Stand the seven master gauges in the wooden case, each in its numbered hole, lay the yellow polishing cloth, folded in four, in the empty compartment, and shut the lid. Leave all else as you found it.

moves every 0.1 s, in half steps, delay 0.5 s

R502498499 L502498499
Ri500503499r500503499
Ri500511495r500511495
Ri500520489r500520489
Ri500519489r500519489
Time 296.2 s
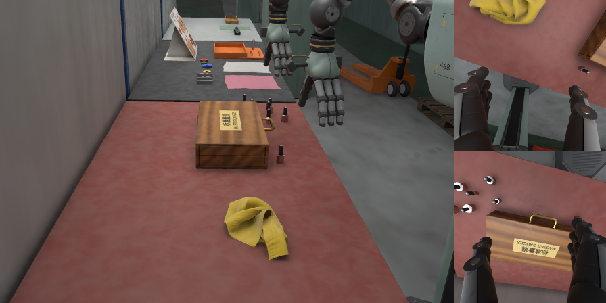C523 R545591641501600500532500405126t500425645i523574647m500574647r477574647e615498658 L560590525501600500468500595126t500576645i523426647m500426647r477426647e611495472

Ri500516489r500516489
Ri500511491r500511491
Ri500507494r500507494
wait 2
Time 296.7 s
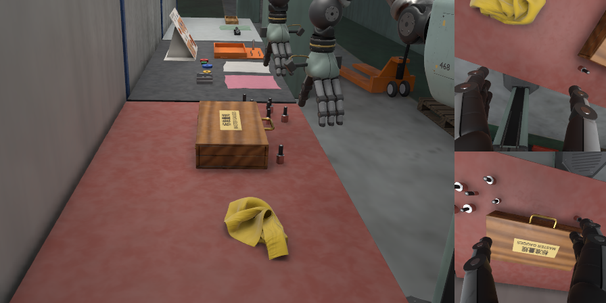C523 R545591641501600500532500405126t500425645i523588640m500574647r477588640e615498658 L560590525501600500468500595126t500576645i523426647m500426647r477426647e611495472

Li500498499r500498499
Li500490495r500490495
Li500486493r500486493
Li500481489r500481489
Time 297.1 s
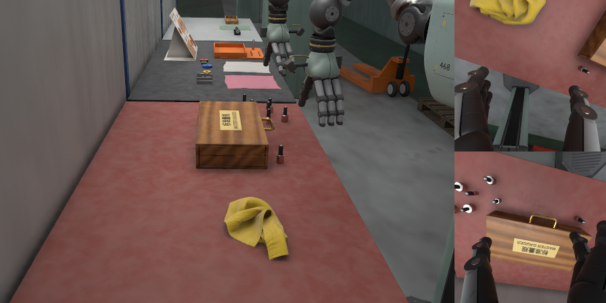C523 R545591641501600500532500405126t500424645i523602629m500574647r477602629e615498658 L560590525501600500468500595126t500576645i523426647m500426647r477426647e611495472

Li500485491r500485491
Li500488492r500488492
Li500491493r500491493
hold
hold
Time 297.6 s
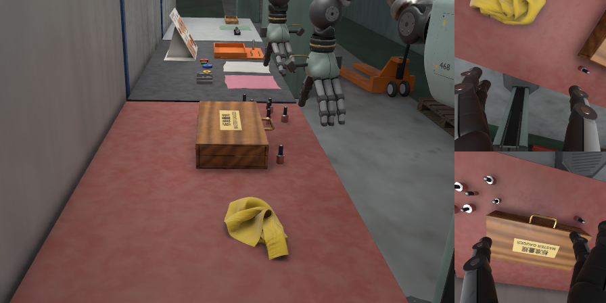C523 R545591641501600500532500405126t500424645i523602629m500574647r477602629e615498658 L560590525501600500468500595126t500576645i523415641m500426647r477415641e611495472

R504492499 L504494499
R504482499e496484499 L504482499e499486504
R504466499e496468499 L502468499e497470503
R502452499e494458498 L503454497e499458504
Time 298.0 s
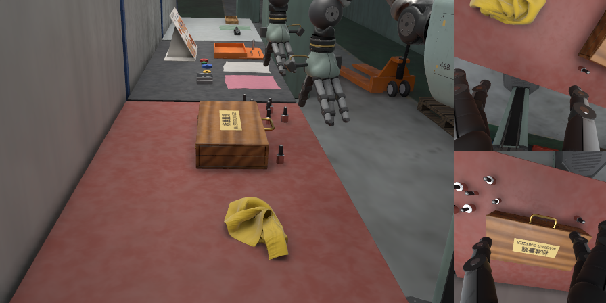C523 R545591641501600500532500405126t500424645i523602629m500574647r477602629e615498658 L560590525501600500468500595126t500576645i523400631m500426647r477400631e611495472

R503446497e497454497 L505446497e501456504
R503446497e497454495 L502446499e501456504
R504452499e497458497 L502454499e498460506
R504460501e494462498 L502462499e496462505
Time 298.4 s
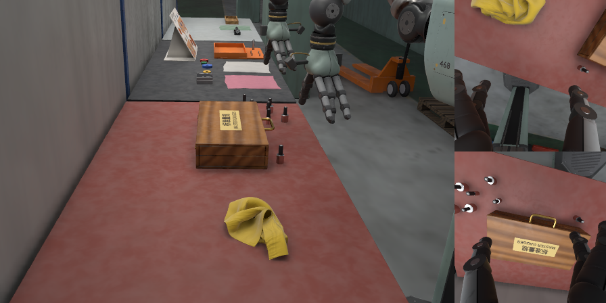C523 R545588641501600500532500405126t500424645i523602629m500574647r477602629e615497658 L560588525501600500468500595126t500576645i523398629m500426647r477398629e612494472

R502460499e494460498 L502460499e497460503
R502458499e494460498 L502458499e497460503
R502456499e496458499 L504456499e497460503
R505460497e494462500 L504462499e497464503
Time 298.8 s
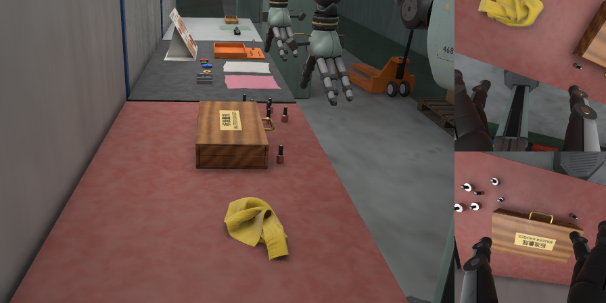C523 R545577641501600500532500405126t500424645i523602629m500574647r477602629e616487657 L560577525501600500468500595126t500576645i523398629m500426647r477398629e612484472

R505472497e493468502 L503472497e493470502
L503488497e494486505
hold
R502498499
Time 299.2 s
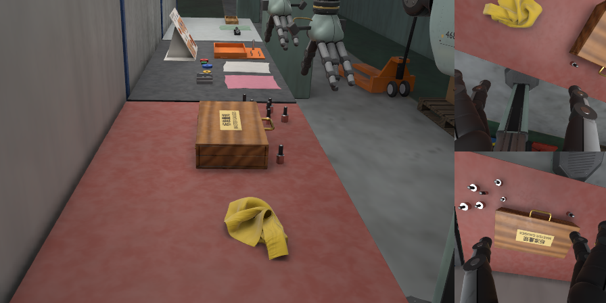C523 R545569641501600500532500405126t500424645i523602629m500574647r477602629e616478658 L560568525501600500468500595126t500576645i523398629m500426647r477398629e612474472

hold
L504496499
hold
B501495496
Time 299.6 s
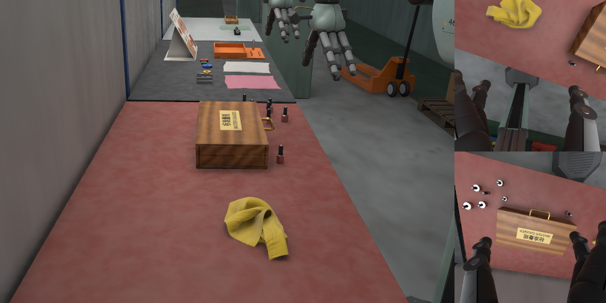C523 R545564641501600500532500405126t500424645i523602629m500574647r477602629e615471658 L560564525501600500468500595126t500576645i523398629m500426647r477398629e611468472

B503486490
B505475483
B506466477
B507458471
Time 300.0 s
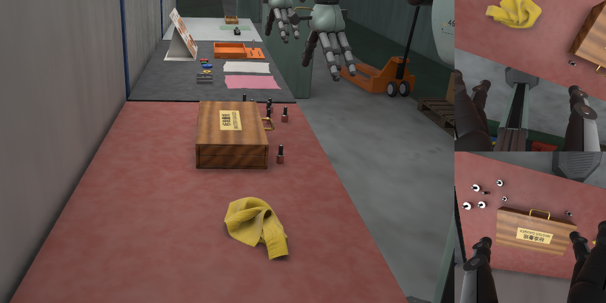C523 R545564641501600500532500405126t500424645i523602629m500574647r477602629e615471658 L560564525501600500468500595126t500576645i523398629m500426647r477398629e611468472

B508452467
B509448464
B509447463
B509446461
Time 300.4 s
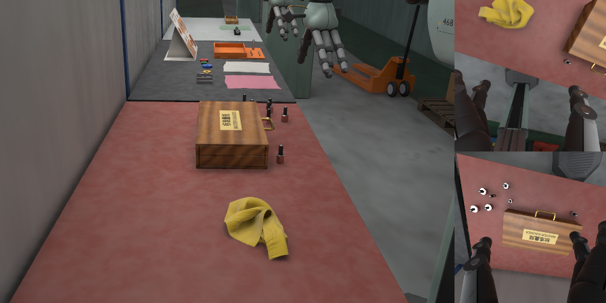C523 R546563651501600501528500404126t500424645i523602629m500574647r477602629e616471664 L556564534501600501472499596126t500576645i523398629m500426647r477398629e607468479

B508448463
B508451465
B507457470
B507464475
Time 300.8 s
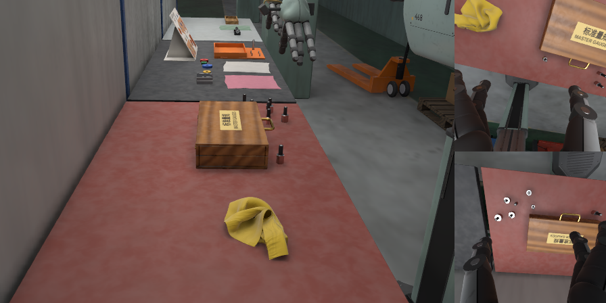C523 R547564685501600500518500402126t500424645i523602629m500574647r477602629e619471688 L546564568501600500482500598126t500576645i523398629m500426647r477398629e592468504

B505473481
B503483487
hold
hold
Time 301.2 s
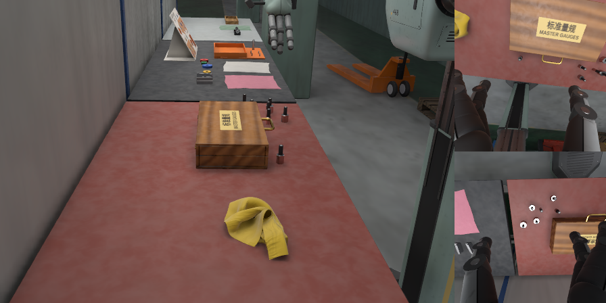C523 R554564718501600500507500400126t500424645i523602629m500574647r477602629e625471714 L540564602501600500493500600126t500576645i523398629m500426647r477398629e578468534

hold
R502498499
hold
hold
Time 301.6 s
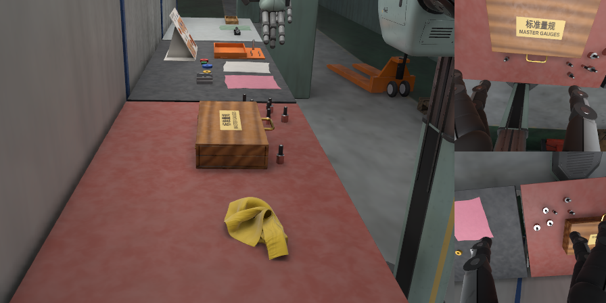C523 R558564734501600499502499400126t500424645i523602629m500574647r477602629e630471729 L538564619501600500498500600126t500576645i523398629m500426647r477398629e572468551

hold
hold
hold
hold
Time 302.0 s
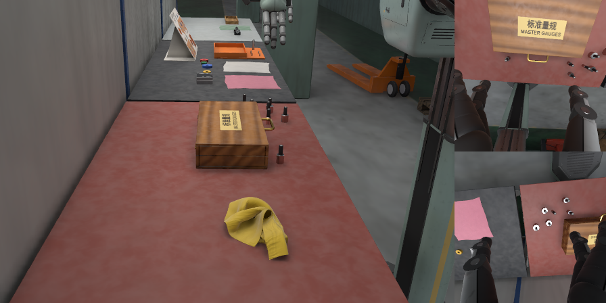C523 R558564732501600500503500400126t500424645i523602629m500574647r477602629e630471729 L538564616501600500497500600126t500576645i523398629m500426647r477398629e572468551

hold
R504500501
R506506502
R508512500498502501500
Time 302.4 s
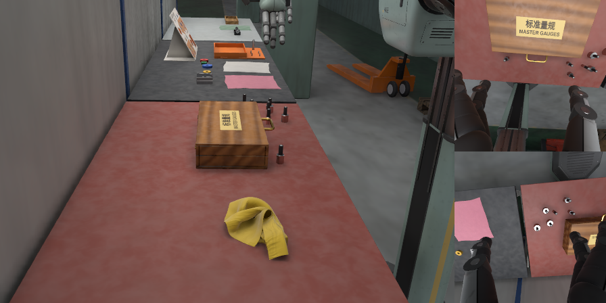C523 R558564733501600500502500400126t500424645i523602629m500574647r477602629e630471729 L538564618501600500498500600126t500576645i523398629m500426647r477398629e572468552

R513518500496502501500
R517524499495502503500
R518532497493502502500e514538523
R519540493491502502500e513548527
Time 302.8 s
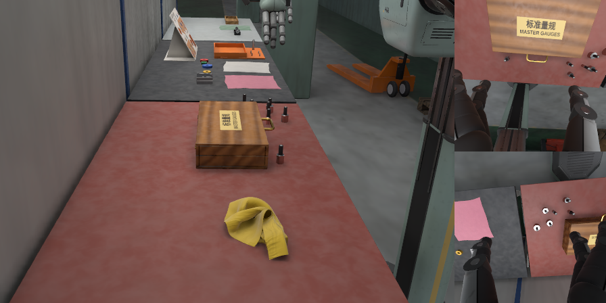C523 R558564733501600500502500400126t500424645i523602629m500574647r477602629e630471729 L538564618501600500497500600126t500576645i523398629m500426647r477398629e572468552

R518548489491502504500e513552527
R516556480489500503500e513558527
R513562468489498503500e507568527
R508568457487496502500e503574526
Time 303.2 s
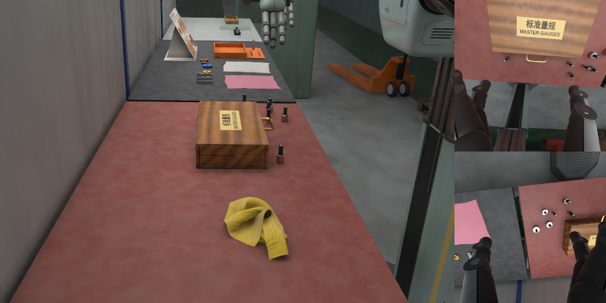C523 R560570733500600496501496400126t500424645i523602629m500574647r477602629e632475731 L538564618501600500497500600126t500576645i523398629m500426647r477398629e572468552

R502570442487492502500e495580524
R498572429486490504500e488588519
R491570416486486504500e480594517
R485566402486482504500e466594511
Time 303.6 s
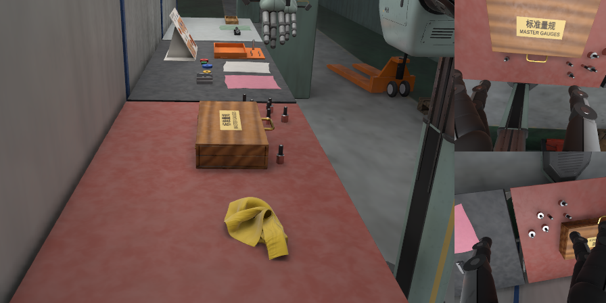C523 R563581730498599488500488401126t500424645i523602629m500574647r477602629e636486737 L538564618501600500497500600126t500576645i523398629m500426647r477398629e572468552

R479560388486478504500
R476552376488474507500
R474540367491470510500e434578489
R474530361493466510500e421568479
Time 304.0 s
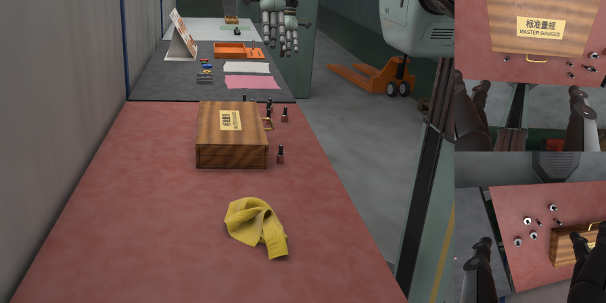C523 R563597717497597478507478403126t500424645i523602629m500574647r477602629e636502742 L538564618501600500497500600126t500576645i523398629m500426647r477398629e572468552

R473520359496462513500e408554471
R478514360500460515500e402546463
R482502368502460515500e404530459
R487494373506458516500e399514452
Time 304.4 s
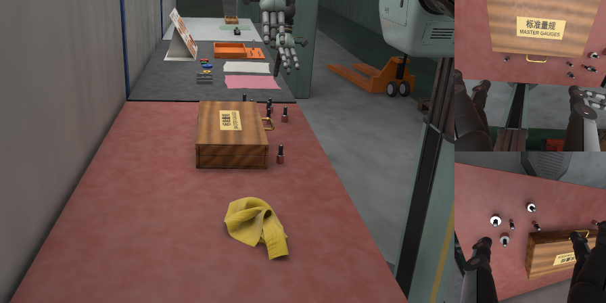C523 R558610692498595468525470408126t500424645i523602629m500574647r477602629e627522743 L538564618501600500497500600126t500576645i523398629m500426647r477398629e572468552

R491488389509458519500e405502447
R496486401511458520500e410490445
R499484410513458520500e411472441
R497484424516460523500e418464439
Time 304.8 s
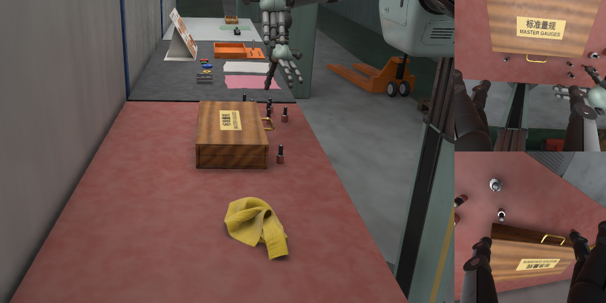C523 R552614662499594466553472420126t500424645i523602629m500574647r477602629e609534737 L538564618501600500497500600126t500576645i523398629m500426647r477398629e572468552

R497484439518462524500e427458437
R498484449519464522500e435454437
R499484462519466522500e446450441
R497484474520468523500e452448442
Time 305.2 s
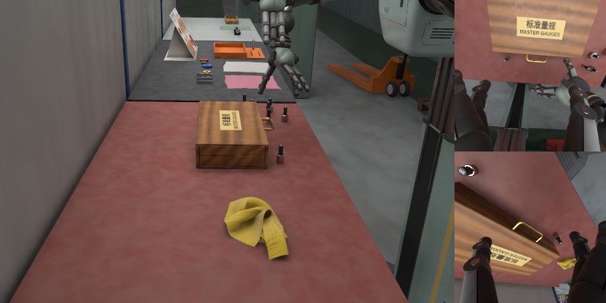C523 R550612639495596472579486440126t500424645i523602629m500574647r477602629e588535726 L538564618501600500498500600126t500576645i523398629m500426647r477398629e572468552

R495484482521472521500e459446440
R493484490520476518500e468448445
R492484493518478518500e476452453
R492486498516482517500e483458464
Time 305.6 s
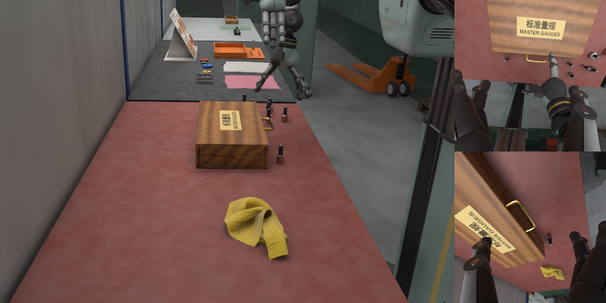C523 R548609627485597482593507464126t500424645i523602629m500574647r477602629e571525712 L538564618501600500498500600126t500576645i523398629m500426647r477398629e572468552

R492488500513484514500e488466463
R494488500511488512500e491470472
R496490501510492509500e492478477
R498494499507494506500e496486486
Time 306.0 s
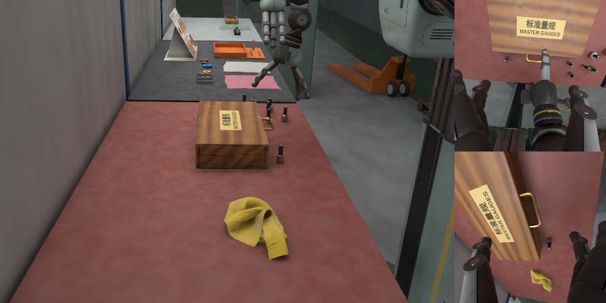C523 R546605625473596492596526487126t500424645i523602629m500574647r477602629e563514700 L538564618501600500497500600126t500576645i523398629m500426647r477398629e572468552

R499496498
hold
hold
hold
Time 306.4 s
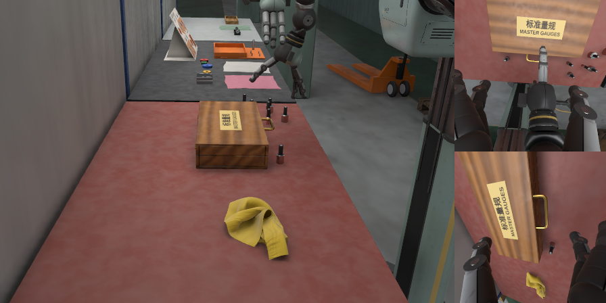C523 R544603625464593498593536500126t500424645i523602629m500574647r477602629e560506692 L538564618501600500498500600126t500576645i523398629m500426647r477398629e572468552

hold
R505498497
R505496497
R505496497
hold
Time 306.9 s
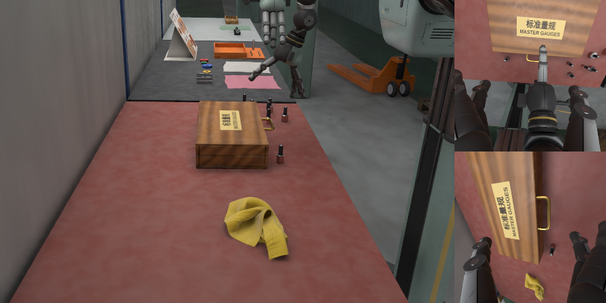C523 R543603625463593498593537503126t500424645i523602629m500574647r477602629e559504690 L538564618501600500497500600126t500576645i523398629m500426647r477398629e572468552

hold
R503502497t500501500e499496496 L504502485t500499500m500501500
R503506497t500504500m500496500e498490491 L506506466t500496500m500504500
R501506496t500507500m500493500e498488491 L507510440t500493500m500508500
R501506496t500509500m500490500e500490494 L509514419t500491500m500509500
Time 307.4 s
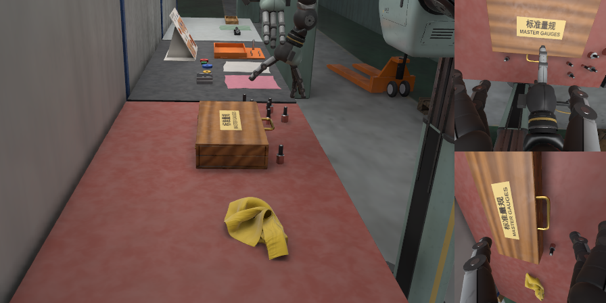C523 R544602625463593499593537502126t500424645i523602629m500574647r477602629e559503690 L538564618501600500497500600126t500576645i523398629m500426647r477398629e572468552

R503506497t500510500m500490500 L509516411t500490500m500510500
R503506497t500509500m500490500 L509516411t500491500m500510500
R502506501t500508499m500490499 L511516412t500492500m500511500
R502506501t500506499m500489499 L511518412t500494500m500511500
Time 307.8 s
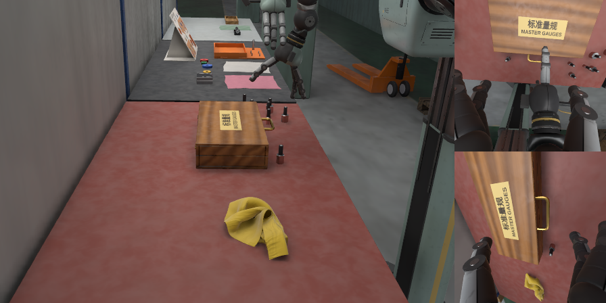C523 R544603625463593499593537503126t500426645i523602629m500573647r477602629e559502689 L538564615501600500498500600126t500574645i523398629m500428647r477398629e571468549

R502506499t500506500m500489500 L509518413t500494499m500511500
R502508499t500507500m500489500 L509518411t500493499m500511500
R502508499t500508500m500489500 L510516409t500492500m500511500e519504435
R502510499t500509500m500489500 L510516409t500492500m500511500e523504434
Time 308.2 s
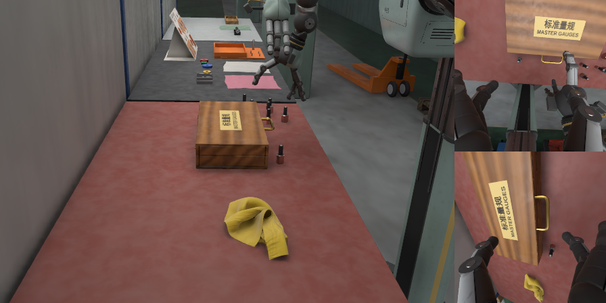C523 R544605625463593499593537503105t500437646i523602629m500560647r477602629e559501688 L539568597501600500497500600105t500563646i523398629m500440647r477398629e571468533

R502512499t500509500m500489500 L511516412t500491500m500512500e523510436
R502512501t500509500m500488500 L511518412t500491500m500512500e523518434
R502510501t500509500m500488500 L509518411t500491500m500512500e521532427
R504512501t500509500m500488500 L507518410t500491500m500507500e524540426
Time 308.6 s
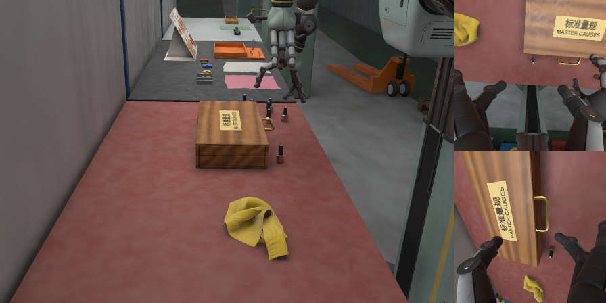C523 R544607625463593499593537503084t500444645i523602629m500546647r477602629e558503688 L541572578501600500497500600084t500555645i523398629m500454647r477398629e574469516

R502512499502500501500t500509500m500489500 L509516413t500491500m500506500e526546426
R502512501t500510500m500495500 L511516412t500490500m500504500e530544432
R502510501t500511500m500496500 L511516414t500489500e536530442
R503510503t500512499e500524508 L511518414t500488500
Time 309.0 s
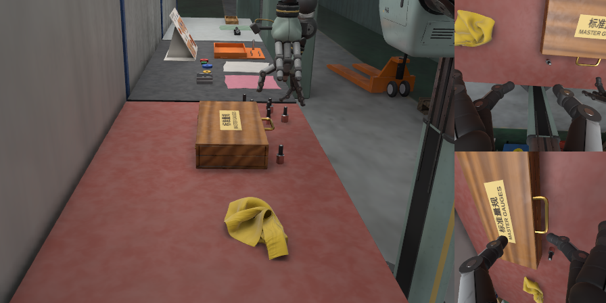C523 R543609625463593499593537503062t500454645i523602629m500533647r477602629e558505687 L543576558501600500498500600061t500546645i523398629m500468647r477398629e579471500

R503508503t500512499 L510516415t500496499m500506498
R501506502t500503499m500495499 L508516415t500490497i500504504m500517494r500504504
R502506501t500509497i500497503m500484494r500497503 L509516413t500497499i500499500m500499500r500499500
R502506499t500502500i500501500m500501500r500501500 L509518413t500496499i500500499m500500501r500500499
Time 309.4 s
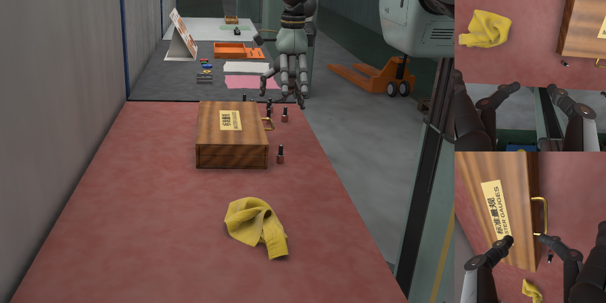C523 R544612625463593499593538503039t500464645i523602629m500520647r477602629e557507686 L544580539501600501497500600042t500536645i523398629m500476647r477398629e586480483

R502506501t500503501 L509518413t500499501m500491503
R502504501t500500501m500504502 L510516417i500498498r500498498
R503504503t500506498i500498502m500490496r500498502 L509512428t500500501e533534474
R503506503t500501500i500501499m500502500r500501499 L507510442
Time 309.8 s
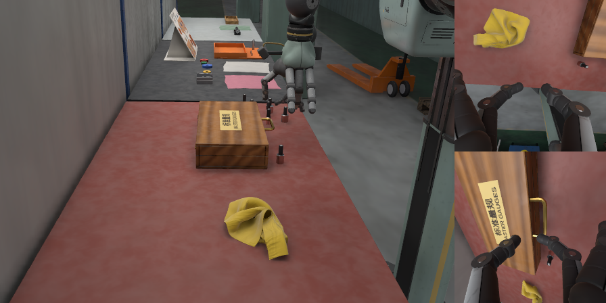C523 R544614625462593499593538503025t500475645i523602629m500518646r477602629e557510687 L545584519501600500497500600025t500527645i523398630m500484645r477398630e596486472

R501506502m500505502 L505506460
R501504502t500499501 L505504476
Ri500502498r500502498 L503500490
hold
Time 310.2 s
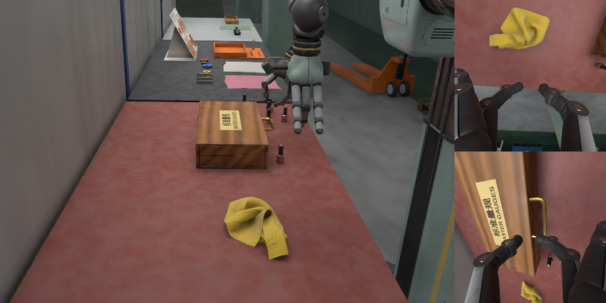C523 R544616624463593499593537503020t500478645i523602630m500516646r477602630e557511687 L547588500501600500497500600026t500523644i523401632m500480646r477401632e606493463

Rm500501500
hold
hold
hold
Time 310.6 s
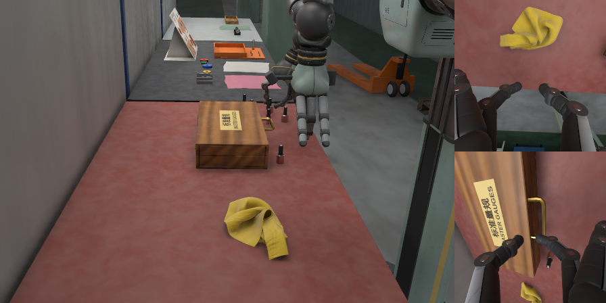C523 R544617624462593499593538503020t500480644i523601631m500517646r477601631e557512687 L548590490500600500497500600028t500524645i523399631m500478647r477399631e611498460

R501500504 L503496505
hold
L503496505
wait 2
R509518505
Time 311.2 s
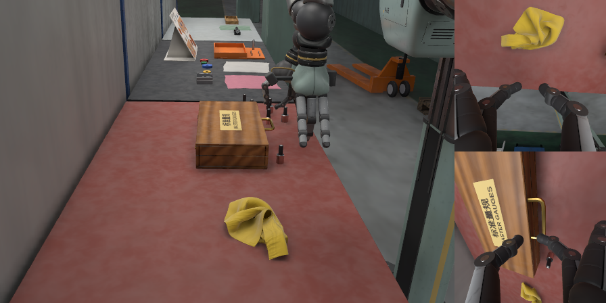C523 R544617625462593499593538503021t500480645i523601631m500518647r477601631e557512687 L548590490501600500497500600028t500524645i523399631m500478647r477399631e611498460

R514538508
R516550509500498500500
R514552508
R508546507
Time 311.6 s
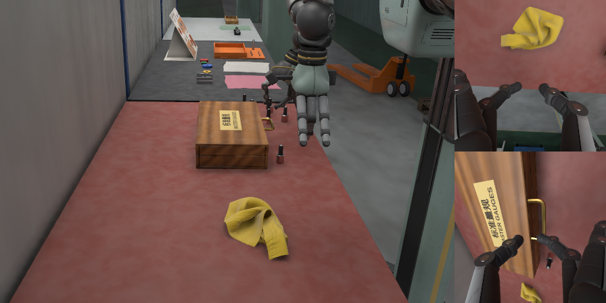C523 R544617625462593499593538503021t500480645i523601631m500518647r477601631e557512687 L548590490501600500497500600028t500524645i523399631m500478647r477399631e611498460

R501536504
R495532503
R493528502e501514498
R489522503
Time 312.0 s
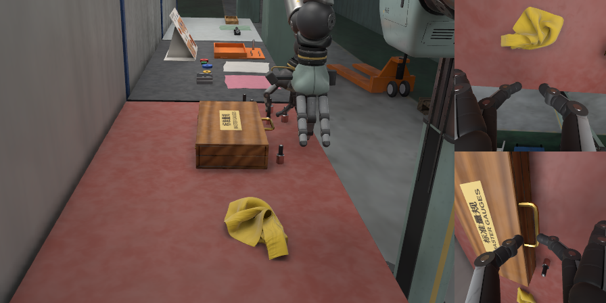C523 R546626626463593499593537504021t500480645i523601631m500518647r477601631e557518688 L548590490501600500497500600028t500524645i523399631m500478647r477399631e611498460

R489518501
R493510502
hold
hold
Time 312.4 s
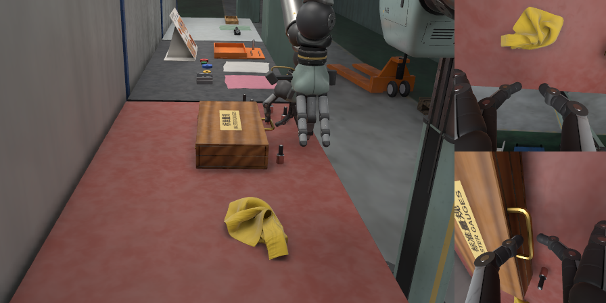C523 R546634627463593499593537504021t500480645i523601631m500518647r477601631e557525688 L548590490500600500497500600028t500524645i523399631m500478647r477399631e611498460

Rt500500501i500502498m500498500r500502498
Rt500504501m500494500
hold
Rt500505500m500494500
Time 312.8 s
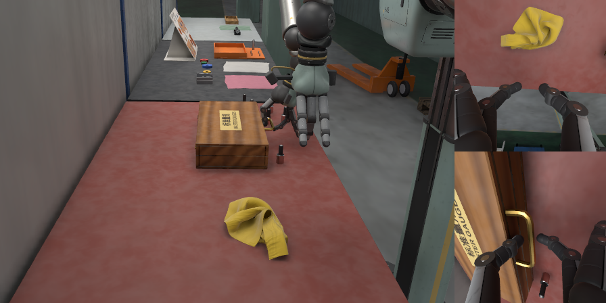C523 R544638627463593499593537504020t500481644i523601631m500518647r477601631e557526688 L548590490500600500497500600028t500524645i523399631m500478647r477399631e611498460

Rt500506500m500494500
Rt500506500m500494500
Rt500505500m500494500
Rt500506500m500495500
R502494501t500501500m500497499
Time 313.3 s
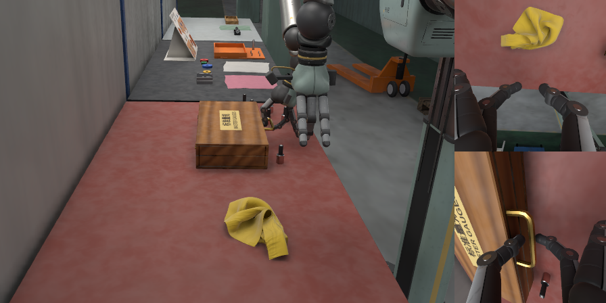C523 R543638627462593499593538504014t500483645i523600631m500514647r477600631e557526688 L548590490501600500497500600028t500524645i523399631m500478647r477399631e611497460

R498472501t500503498i500501499m500493496r500501499
R492446500499500502500t500506496i500498501m500488493r500498501
R484418499499500504500t500509495i500495504m500482491r500495504
R473402500t500505498i500493506m500487494r500493506
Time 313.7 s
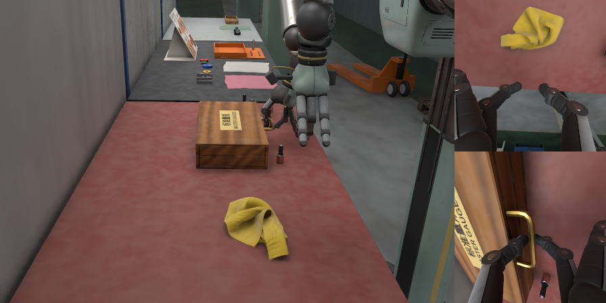C523 R543638627463593499593537504001t500489645i523600631m500508647r477600631e557526688 L548590490501600500497500600028t500524645i523399631m500478647r477399631e611498460

R465398500501500504500t500506497i500495504m500485493r500495504e507428510
R456398500501500504500e509426505
R446404499499500504500t500507497i500498502r500498502
R442410498499500504500
